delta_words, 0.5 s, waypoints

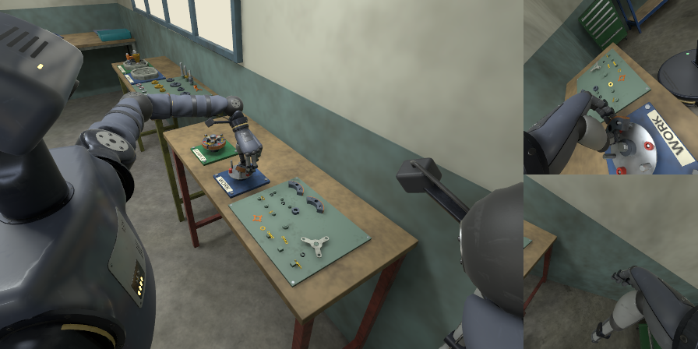R 240 316 142, 0 100 0, 95 0 30, 96, tips 15 -12 123, 21 106 124, 4 106 125, -13 107 122, -28 104 102. L -55 599 848, 1 100 0, -54 0 84, 16, tips 15 -31 124, 23 -62 125, 6 -62 125, -10 -43 56, -22 -42 51. Base. Camera 672, 0 60 80, 100 0 0

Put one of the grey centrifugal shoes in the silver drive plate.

R left 1 L left 3 down 1 away 3 ccw 9 close 15t503484495i500509497m499508497r500500500l500500500 B500500500
